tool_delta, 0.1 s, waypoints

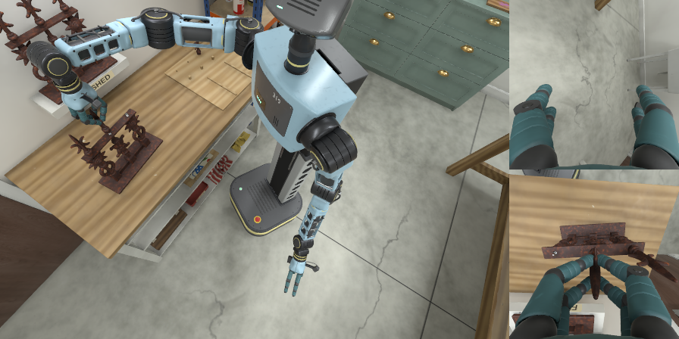R -471 671 489, -1 100 -1, -49 -2 -87, 0, tips 18 -6 130, 19 10 130, -19 9 130, -19 -7 130. L 266 1209 4, -8 70 -71, -46 -66 -60, 112, tips 19 66 131, 19 -66 131, -19 -66 131, -19 66 131. Base. Camera 1827, 6 90 43, 100 -7 0

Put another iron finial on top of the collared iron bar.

R500498500500500500500t500522486i501463472m501464473r501535473 L500500500500500501500r500500500 B500500500
